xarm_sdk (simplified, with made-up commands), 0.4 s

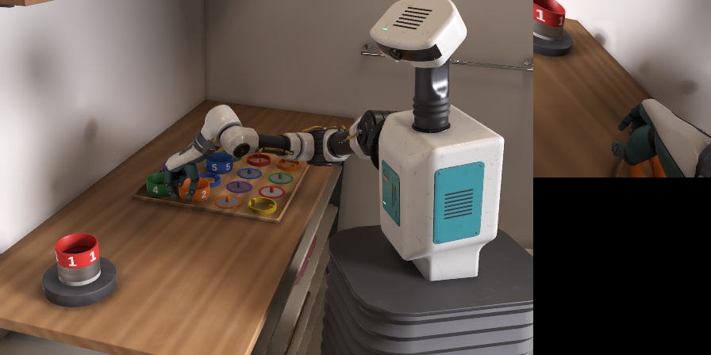R 479 -416 871, 0 0 -100, 97 -26 0, 11, tips 15 28 124, 15 65 125, 6 43 74, -10 40 66, -21 39 60. Base. Camera 554 930 1543, -19 -89 -42, -98 20 4
arm.set_servo_cartesian([479.5, -416.3, 870.9, 180.0, 0.1, 74.9])
arm.set_gripper_position(102)
arm.move_thumb(14.9, 28.0, 124.3)
arm.move_index(15.4, 65.4, 125.4)
arm.move_middle(6.2, 43.5, 74.2)
arm.move_ring(-9.8, 40.1, 65.9)
arm.move_little(-21.5, 39.1, 59.6)
base.move(0.0, 0.0, 0.0)

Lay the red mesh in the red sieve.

arm.set_servo_cartesian([479.2, -415.7, 871.5, 179.9, 0.1, 74.9])
arm.set_gripper_position(101)
arm.move_thumb(14.7, 28.3, 124.9)
arm.move_index(15.2, 65.9, 125.5)
arm.move_middle(6.2, 43.4, 74.2)
arm.move_ring(-9.8, 40.2, 66.2)
arm.move_little(-21.0, 39.1, 59.0)
base.move(-24.4, 9.3, -7.2)
